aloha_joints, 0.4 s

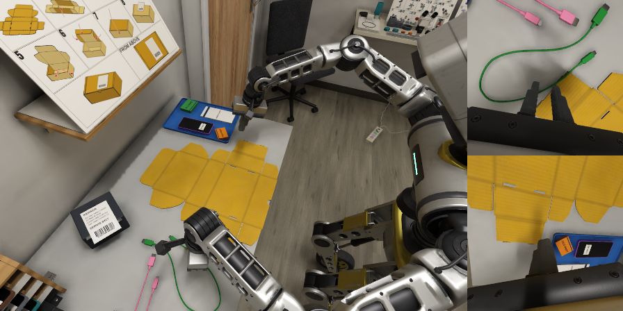R joints 111 19 -125 66 -64 64 -77, 598 -143 136, 19 5 -98, 89 42 19, 0. L joints 68 43 -62 72 -114 90 -131, 565 322 57, 14 3 -99, 43 -90 3, 22. Torso joints 382. Base. Camera 410 525 770, 20 -63 -75, -94 -35 5
[1.182, 0.752, -1.077, 1.252, -1.991, 1.569, -2.292, 0.20, 1.935, 0.334, -2.184, 1.147, -1.123, 1.124, -1.347, 0.00, 0.382, 0.000, 0.000, 0.000]

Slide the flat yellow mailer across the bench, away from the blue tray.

[1.263, 0.487, -1.148, 0.960, -2.056, 1.394, -2.708, 0.20, 1.707, 0.272, -2.181, 0.904, -1.237, 0.992, -1.025, 0.00, 0.383, 0.000, 0.000, 0.000]
